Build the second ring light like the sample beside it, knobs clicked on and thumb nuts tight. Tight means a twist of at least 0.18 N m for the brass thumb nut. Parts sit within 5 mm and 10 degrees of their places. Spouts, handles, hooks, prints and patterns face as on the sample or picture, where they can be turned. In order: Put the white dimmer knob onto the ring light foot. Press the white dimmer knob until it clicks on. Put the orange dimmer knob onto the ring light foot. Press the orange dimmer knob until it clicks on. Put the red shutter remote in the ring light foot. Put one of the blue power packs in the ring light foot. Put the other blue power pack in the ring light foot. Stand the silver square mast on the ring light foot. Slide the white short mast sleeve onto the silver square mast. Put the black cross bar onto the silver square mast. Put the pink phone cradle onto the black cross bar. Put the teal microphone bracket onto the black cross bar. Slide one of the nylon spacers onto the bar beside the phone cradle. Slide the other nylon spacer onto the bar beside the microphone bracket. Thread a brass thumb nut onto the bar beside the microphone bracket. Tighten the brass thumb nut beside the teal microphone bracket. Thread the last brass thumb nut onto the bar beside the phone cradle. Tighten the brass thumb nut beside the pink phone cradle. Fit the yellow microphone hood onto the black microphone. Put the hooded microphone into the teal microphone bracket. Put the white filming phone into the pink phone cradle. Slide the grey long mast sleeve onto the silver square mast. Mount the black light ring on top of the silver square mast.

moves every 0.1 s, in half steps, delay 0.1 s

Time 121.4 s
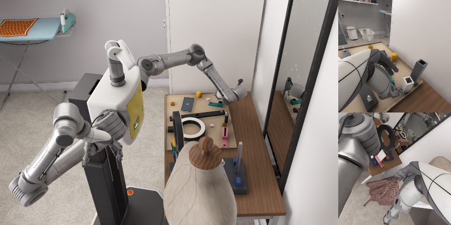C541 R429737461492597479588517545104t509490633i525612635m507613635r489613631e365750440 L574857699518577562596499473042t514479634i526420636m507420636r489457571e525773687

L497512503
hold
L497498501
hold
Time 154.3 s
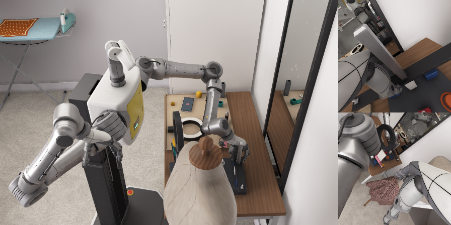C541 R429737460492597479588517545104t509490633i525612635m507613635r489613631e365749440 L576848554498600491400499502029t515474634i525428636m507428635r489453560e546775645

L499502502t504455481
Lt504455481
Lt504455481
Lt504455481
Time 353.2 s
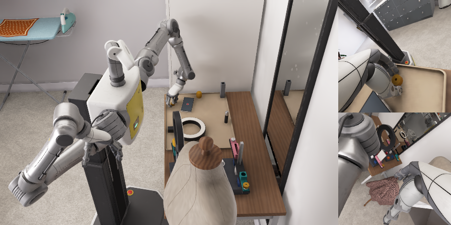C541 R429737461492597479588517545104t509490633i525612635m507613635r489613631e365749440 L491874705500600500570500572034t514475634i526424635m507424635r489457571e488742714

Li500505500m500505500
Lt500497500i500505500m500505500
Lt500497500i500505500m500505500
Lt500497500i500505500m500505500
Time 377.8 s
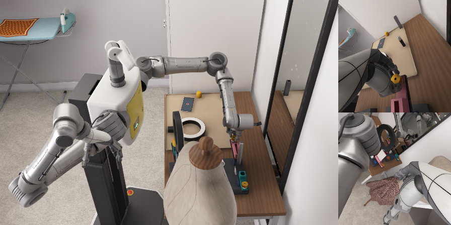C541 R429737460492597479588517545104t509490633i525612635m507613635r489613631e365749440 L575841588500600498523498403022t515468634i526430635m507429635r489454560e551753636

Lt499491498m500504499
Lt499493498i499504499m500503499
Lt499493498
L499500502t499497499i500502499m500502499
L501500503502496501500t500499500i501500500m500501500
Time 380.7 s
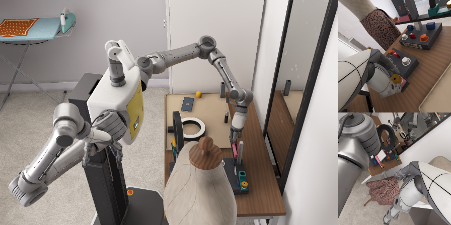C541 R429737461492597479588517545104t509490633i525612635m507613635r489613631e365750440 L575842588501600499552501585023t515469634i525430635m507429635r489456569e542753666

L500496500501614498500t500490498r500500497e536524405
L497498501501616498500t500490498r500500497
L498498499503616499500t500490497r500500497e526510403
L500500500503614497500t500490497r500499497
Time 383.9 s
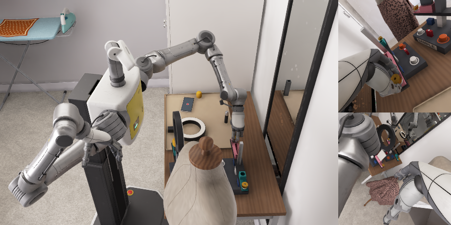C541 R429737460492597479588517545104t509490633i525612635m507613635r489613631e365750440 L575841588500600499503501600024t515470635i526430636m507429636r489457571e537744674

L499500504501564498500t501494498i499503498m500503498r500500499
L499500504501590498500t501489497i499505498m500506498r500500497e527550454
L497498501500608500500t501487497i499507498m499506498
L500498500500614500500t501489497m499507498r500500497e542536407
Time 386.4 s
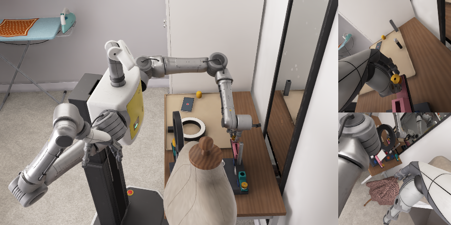C541 R429737460492597479588517545104t509490633i525612635m507613635r489613631e365749440 L576841587500600498529498404025t515471634i526430635m506429636r489453560e551755635

L499500504500406500500i500498500m500498500
L499500504499392502500t499504500i500495500m500495500r500501501e497512509
L498500506499388504500r500502505
L498496506499386502500m500498500r500501506
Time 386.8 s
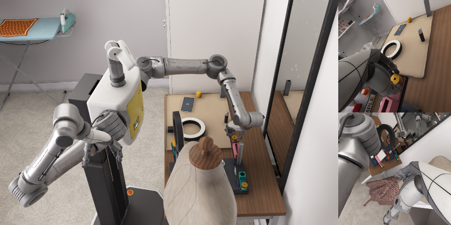C541 R429737460492597479588517545104t509490633i525612635m507613635r489613631e365749440 L576841588501600499583499443031t515473634i526426635m506425636r489454561e550758637

L496498505499386502500t500501500r500501506e491506554
L496498505497386501500r500501505
L497498503497386501500r500501504e479492584
L497496503497388501500r500501503
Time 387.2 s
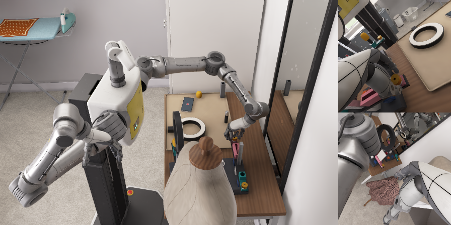C541 R429737460492597479588517545104t509490633i525612635m507613635r489613631e365750440 L575841588501600500597500523034t514475634i526424636m506424636r489456569e547758652

L497498503497388501500e464480595
L496500505497386501500
L497498503496386501500t500499500i500501500m500501500e462458584
L495498502496398501500t501496500i500504500m500504500
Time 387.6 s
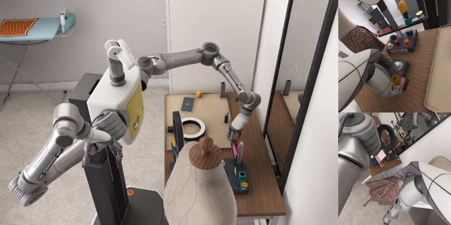C541 R429737460492597479588517545104t509490633i525612635m507613635r489613631e365750440 L575841588500600500550500587034t514475634i526424636m506424636r489457571e540751670

L496496501496420499500t501495500i500505500m500505500
L496496499498452499500t501495500i500506500m500505500
Lt501495500i500506500m500500499
L497500501499514497500t500501500i500506500
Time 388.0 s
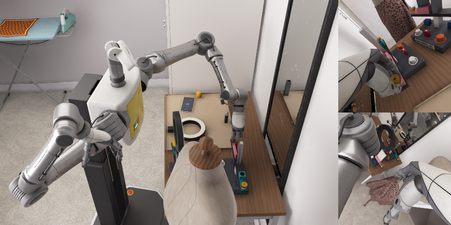C541 R429737460492597479588517545104t509490633i525612635m507613635r489613631e365750440 L575841588499600499503501600025t515470634i526430636m507428636r489457571e537744674

L499500504499538497500t500499499i499501499m500502499
L499498504498566499500t501493498i499503498m500505499r500500499e515546476
L499498502500594500500t501488497i499503499m500506499r500500497
L500498500501610498500t501487497i499506499m500507498e537544424
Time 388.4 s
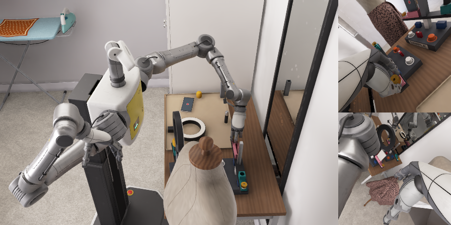C541 R429737461492597479588517545104t509490633i525612635m507613635r489613631e365750440 L575841588500600499536501593023t515469634i526432635m506428635r489457571e540753670

L500498500501614498500t501488497m500507498r500500497
L500498500501616498500t501489497r500500497e541522396
L498500499503614499500t501488497r500500497
L498498499503614499500t501488497r500500497e529510400
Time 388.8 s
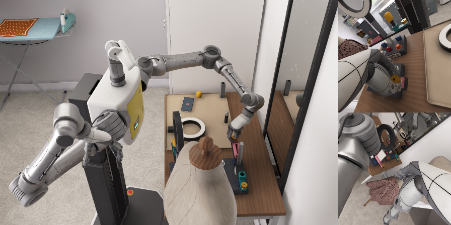C541 R429737460492597479588517545104t509490633i525612635m507613635r489613631e365750440 L575841588500600497593501537021t515469634i526433635m507429635r489457566e547758652

L500498500503616497500t500488497r500499497
L500498500503616497500t500488497r500499497e513496426
L500498500503614497500t500488497r500499497
L500498500501614496500t500488497r500499498e506490460
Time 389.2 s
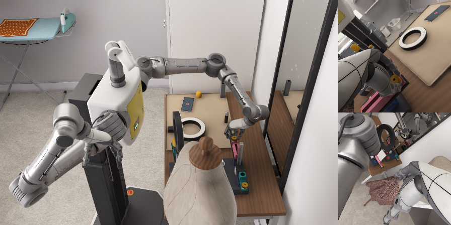C541 R429737460492597479588517545104t509490633i525612635m507613635r489613631e365749440 L575841588499600498590500457021t515469634i525433635m507429635r489456562e550758637

L500500500501614496500t500488497r500499499
L500498500501602496500t500488497i499504499r500498499e504484489
L498498499501582496500t500488497e505464487
L499496502501552496500t500488497e503464491
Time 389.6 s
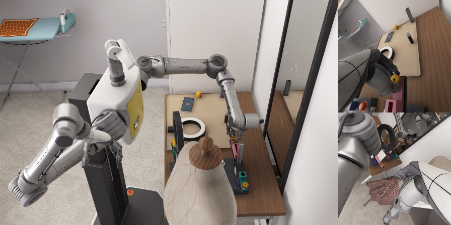C541 R429737460492597479588517545104t509490633i525612635m507613635r489613631e365750440 L575842588499600498536499407022t515469634i525433635m507429635r489454560e551754635

L499494502501520498500t500489497
L497500503500486500500t500495499i500502499m500503499
L501498504500462500500t500499500i500499500m500499500
L499500504500434500500t500501500e501510492
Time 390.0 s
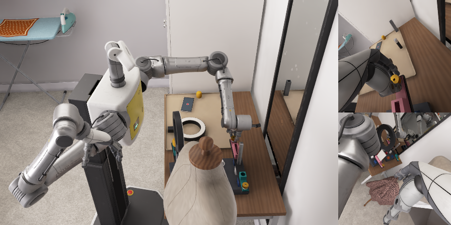C541 R429737460492597479588517545104t509490633i525612635m507613635r489613631e365750440 L575841587500600499529499404022t515469634i526433635m507429635r489453560e551752634

L499500504500408500500i500499500m500499500
L499498504499392502500t500501500i500499500e499516510
L499498504497386501500t500502500i500498500m500500499
L497498503497386501500t499505500i500494500m500497499r500501501e494508540
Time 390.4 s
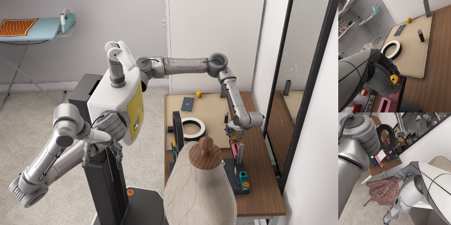C541 R429737460492597479588517545104t509490633i525612635m507613635r489613631e365750439 L576841588500600499582499443026t515470634i526431635m507425636r489453560e551755637

L497498503499386504500t499504500i500491500m500497500r500502505
L497498503499386504500m500497500r500503507e484498569
L497500503497386501500i500498500m500500501r500502507
L499498504498388499500m500502500r500501505e475486589
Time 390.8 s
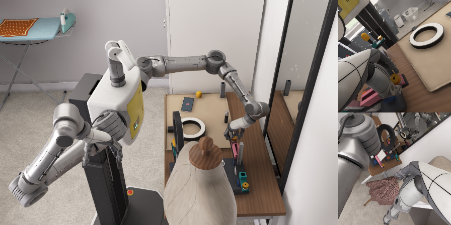C541 R429737460492597479588517545104t509490633i525612635m507613635r489613631e364749440 L575841588500600500597500523036t514474634i526422635m507422635r489456566e548755650

L496500505497388501500r500500504
L497498503497386501500i500501500e464468589
L497496503497386501500
L495498502496400499500t501496500i500504500m500504500e470442555
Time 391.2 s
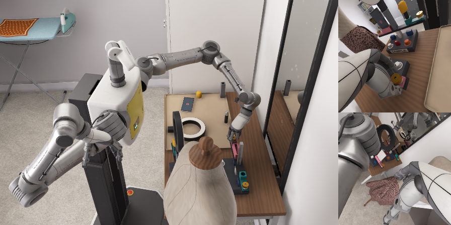C541 R429737460492597479588517545104t509490633i525612635m507613635r489613631e365749440 L575841588500600500549500587034t514475634i525424635m507424635r489456571e541748668

L494498500496420499500t501495500i500505500m500505500
L496496499498452499500i500505500m500505500
L496498499498484499500t501496500i500505500m500500499
L497500501499514497500t500501500i500505500m500499500
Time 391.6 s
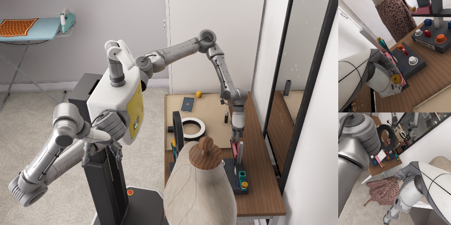C541 R429737460492597479588517545104t509490633i525612635m507613635r489613631e365749440 L575841588499600499502501600026t515471634i526429636m507428636r489456571e539739671

L499500504499538497500t500499500i500501500m500502500e504540499
L498500506501566498500t500494498i499502499m500504499r500500499
L499498502501594498500t501489497i499504498m500506498r500500497e526558456
L499498502500610500500t501488497i499506498m500506498
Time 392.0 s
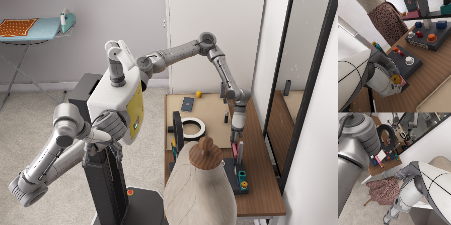C541 R429737461492597479588517545104t509490633i525612635m507613635r489613631e365750440 L575841588501600499536501593023t515469634i525430636m507429635r489456571e541749668

L500498500500616500500t500490498m500507498r500500497e538540411
L498500499500614500500t500490498r500500497
L498498499501614498500t500490498r500500497e531518401
L499500502503614497500t500490498r500500497
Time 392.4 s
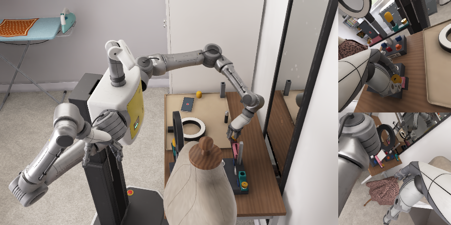C541 R429737460492597479588517545104t509490633i525612635m507613635r489613631e365749440 L575841588500600497593501537022t515469634i525431635m507429635r489456566e547756650

L500498500503614497500t500490497r500499497e521504410
L500498500503616497500t500490497r500499497
L500498500503616497500t500490497r500499497e511494440
L500498500503616497500t500490498
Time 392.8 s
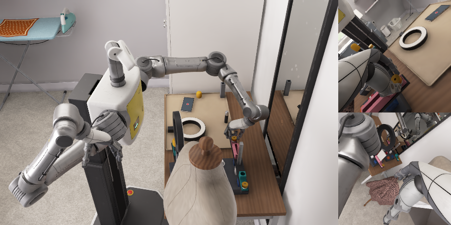C541 R429737460492597479588517545104t509490633i525612635m507613635r489613631e365750440 L575841588500600497590499457022t515469634i525431635m507430635r489455562e550756637

L500498500501614496500t500490498r500499499e503484473
Re500498500 L498496499501602496500t500490498r499498499
L497498501501582496500t500490497
L497502501501554498500t500489497
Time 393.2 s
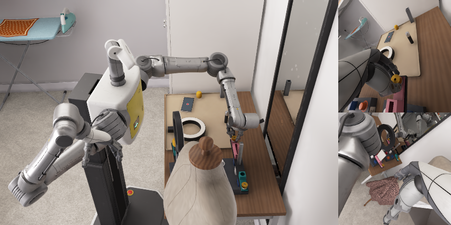C541 R428737460492597479588517545104t509490633i525612635m507613635r489613631e365750440 L575841588500600498536498407022t515469634i525431635m507430635r489454560e551753634

L500498500501524498500t500490497
Lt500492498i500504499m500505498
L499498502t499494498i500503499m500504498
Lt499494498
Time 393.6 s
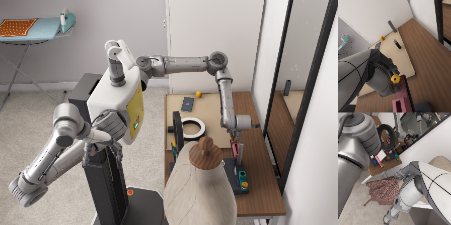C541 R429737460492597479588517545104t509490633i525612635m507613635r489613631e365749440 L576841587500600498520498402022t515469634i526431635m507429635r488453560e551752635

Lt499493498
Lt499493499
Lt499494499m500503499
L499500502500498500500t500497500i500501500m500502500
L497500501499494502500t500500499i500499500m500501500
L497500503499480502500t500501500m500499500
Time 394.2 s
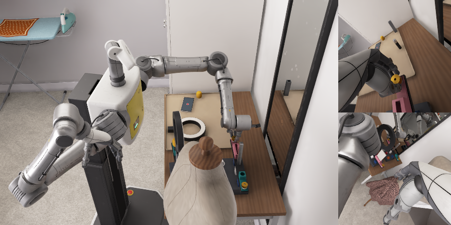C541 R429737460492597479588517545104t509490633i525612635m507613635r489613631e365750440 L576841587500600498522499402024t515470634i526431635m507429635r488453560e551753634

L499500504499460502500
L499500504500432500500t500501500i500499500m500499500e501510492
L499500504499406502500t500502500i500498500m500498500
L499498504499390502500i500497500m500497499e499514508
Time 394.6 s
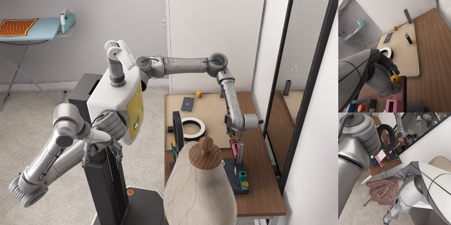C541 R429737460492597479588517545104t509490633i525612635m507613635r489613631e365750440 L576842588500600498563499422028t515472634i526429635m507426636r488453560e551755634

L499498504501386503500
L498498506501388503500e492508540
L496500505499388502500i500499500
L496498505497386501500i500498500r500501502e484496575
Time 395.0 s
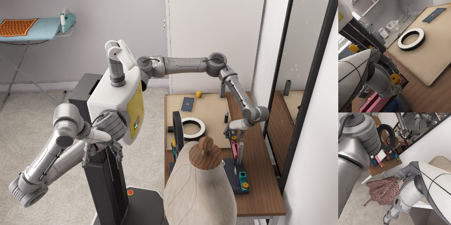C541 R429737460492597479588517545104t509490633i525612635m507613635r489613631e365749440 L575842588500600499600500493031t515473634i526427635m507424635r488453560e549756642

L496498505497386501500t500501500i500498500r500502505
L499496504497386501500r500501505e475484589
L497500503497386503500t500501500i500499500r501501506
L497498503497386501500t500501500m500500501r501501505e464468591
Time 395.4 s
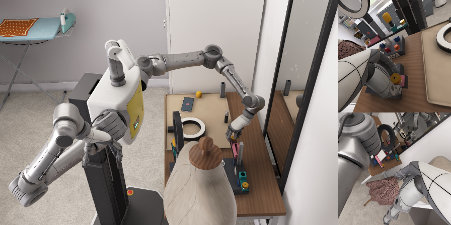C541 R429737460492597479588517545104t509490633i525612635m507613635r489613631e365750440 L575842588500600499572501569033t515473634i526425635m507424635r489455566e544753660

L495498502497386501500m500499501r500502505
L495496502497402501500t500497500i500503500m500503500r500501503e470448555
L496496501497424501500i500504500m500505500
L496498499498454499500t500497500i500504500m500505500
